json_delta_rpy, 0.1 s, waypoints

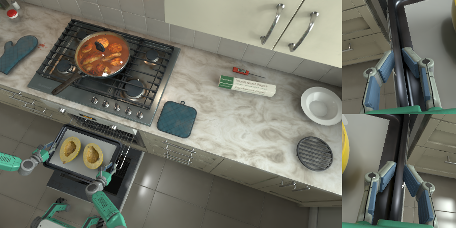R 615 -259 659, 81 1 -58, 1 -100 -1, 13. L 608 156 657, 82 1 -58, 1 -100 0, 14. Base. Camera 503 -681 2067, 36 13 -92, 34 -94 0

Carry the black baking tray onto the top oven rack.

{"right": {"position": {"x": 85.4, "y": -1.4, "z": -30.0}, "rotation": {"roll": -0.6, "pitch": -0.3, "yaw": -0.7}, "grip": 0.00}, "left": {"position": {"x": 85.4, "y": -1.4, "z": -30.0}, "rotation": {"roll": -0.1, "pitch": -0.1, "yaw": -0.5}, "grip": 0.00}, "base": {"forward": 0.1, "left": -0.2, "turn_left": 0.0}}
